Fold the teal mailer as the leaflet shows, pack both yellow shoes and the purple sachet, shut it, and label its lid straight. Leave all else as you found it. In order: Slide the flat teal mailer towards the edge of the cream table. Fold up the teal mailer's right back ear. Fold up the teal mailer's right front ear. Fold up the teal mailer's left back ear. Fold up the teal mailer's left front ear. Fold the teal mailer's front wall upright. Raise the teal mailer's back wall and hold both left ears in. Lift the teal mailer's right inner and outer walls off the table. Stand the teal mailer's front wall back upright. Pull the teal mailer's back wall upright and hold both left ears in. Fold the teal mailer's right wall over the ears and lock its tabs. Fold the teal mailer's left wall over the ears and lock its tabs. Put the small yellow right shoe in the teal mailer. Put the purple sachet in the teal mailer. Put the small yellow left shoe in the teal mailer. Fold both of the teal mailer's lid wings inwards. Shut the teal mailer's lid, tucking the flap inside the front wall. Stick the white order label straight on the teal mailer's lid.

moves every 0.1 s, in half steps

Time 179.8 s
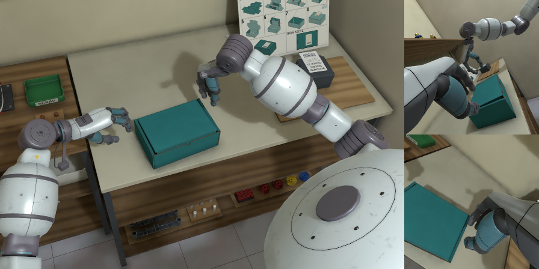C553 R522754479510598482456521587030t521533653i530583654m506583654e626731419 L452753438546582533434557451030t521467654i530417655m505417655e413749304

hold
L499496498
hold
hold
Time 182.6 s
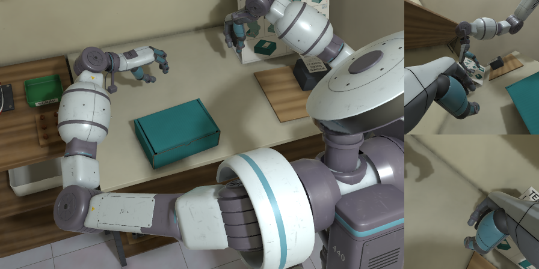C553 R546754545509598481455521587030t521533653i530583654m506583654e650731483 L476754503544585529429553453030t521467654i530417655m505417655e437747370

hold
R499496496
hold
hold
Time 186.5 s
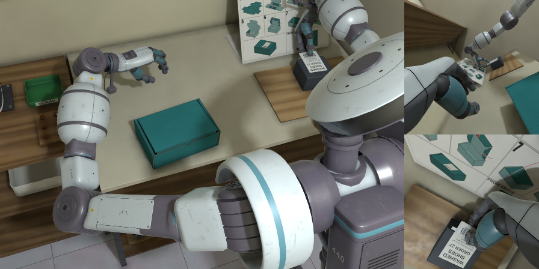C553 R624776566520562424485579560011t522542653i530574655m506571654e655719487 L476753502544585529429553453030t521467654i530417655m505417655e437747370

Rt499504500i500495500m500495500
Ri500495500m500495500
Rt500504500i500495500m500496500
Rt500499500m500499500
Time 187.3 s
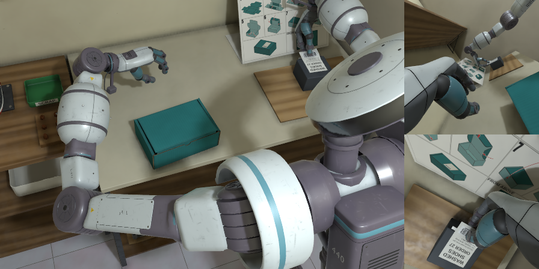C553 R624775566520562424485579560000t521546653i530565653m506566654e655718487 L476753502544585529429553453030t521467654i530417655m505417655e437747370

R500456500m500496499
R499432503e511468506
R499418503t501508498e510460509
R500412500m501497498
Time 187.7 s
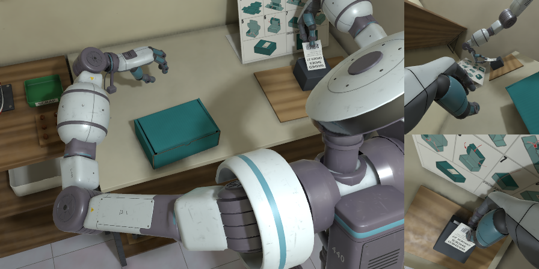C553 R624762567520562424485578560000t522548652i530565653m505565654e658713488 L476753502544585529429553453030t521467654i530417655m505417655e437747370

R500416500
R500446500i499495499
hold
R500502500
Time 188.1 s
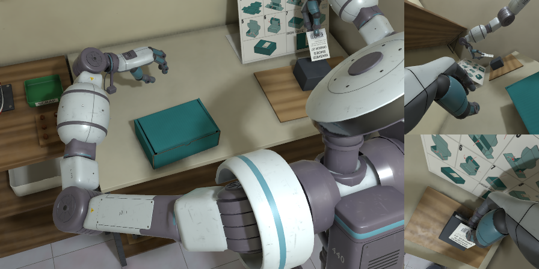C553 R624751566520562424485578560000t522548652i529565654m506565654e659709489 L476753502544585529429553453030t521467654i530417655m505417655e437747370

hold
R491500495498494501500 L499500498
R452494465500468500500e507504497 L500502489
R409490433500438500500e514502497 L502502482499502498500
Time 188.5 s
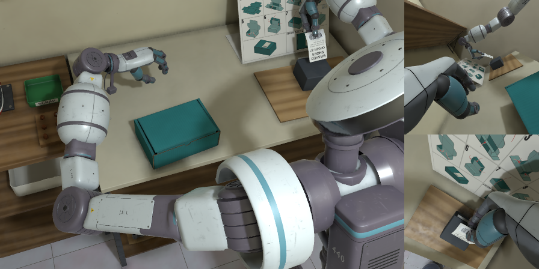C553 R620750564527562426478579558000t522548652i529565654m506565654e659709489 L476754501544585529429553453030t521467654i530417655m505417655e436747369

R390488413500424500500e508498499 L500502478500502496500
R388486409500422500500e500476506 L499504477500502496500
R389486411498422501500e496448510 L500504478499502496500
R392490407498422501500e487432516 L502506478
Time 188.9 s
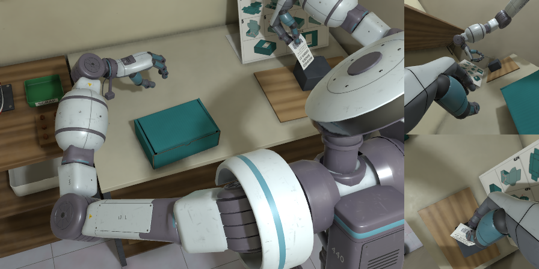C553 R601748548560562450453579541000t522548652i529565654m506565654e660704490 L476754497547584528430555454030t521467654i530417655m505417655e436749365

R394492407498422501500e479420517 L500504478499502496500
R396492406498422501500e467420515 L500504478
R399494404498424501500e460446512 L500504478499502496500
R401496402497424503500e452476510 L502504478
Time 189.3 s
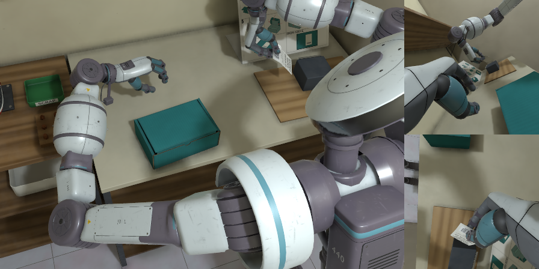C553 R576746527579561498439579503000t522548652i529565654m506565654e653689493 L476755492549583527431556454030t521467654i530417655m505417655e435749361

R401502404496422501500e447494508 L502506478499502498500
R405498407498422501500e438496507 L501504480499502496500
R407498406498424501500t500509497m500497499e438496506 L500502478500502496500
R409502407498424501500e435498504 L502506478
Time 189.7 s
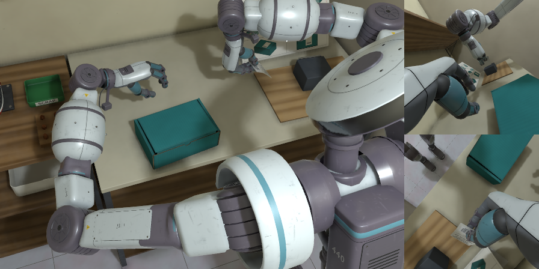C553 R555746509567561542448579468000t521548652i529565654m506565654e640687495 L477756487552582526432557455030t521467654i530417655m505417655e435750356

R412500410498426501500e439496503 L500504478499502498500
R417500415498426501500e438496501 L500504478499504496500
R420500418498428501500e439496498 L503504480
R422500419500430500500e441496498 L503506480499502496500
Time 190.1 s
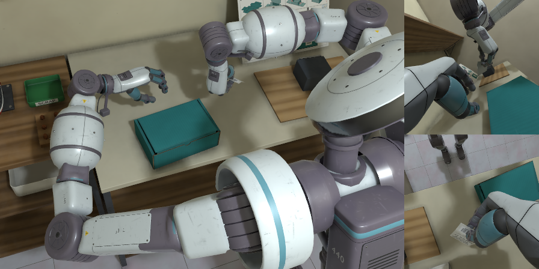C553 R535746491534561571473579445000t521548652i529565654m506565654e627686495 L477757482554581524432558456030t521467654i530417655m505417655e435751352

R424500423500430500500e442496495 L500502478
R425502425500430500500e444498494 L500506478499502496500
R424500429500432500500e446496494 L500504478
R427504430497432499500e449498492 L502506478499502496500
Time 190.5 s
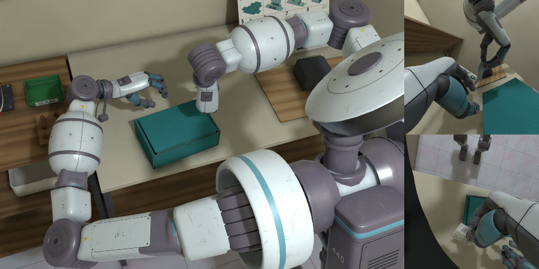C553 R517747475494561579505579439000t521548652i529565654m506565654e614685494 L477758477556580523433560456030t521467654i530417655m505417655e434751348

R434506438498438501500 L501502480499502496500
R445514449500448500500 L501504480499502496500
R466530468500466500500e478536494 L500506478
R484540487498486501500e494544496 L500504478499502498500
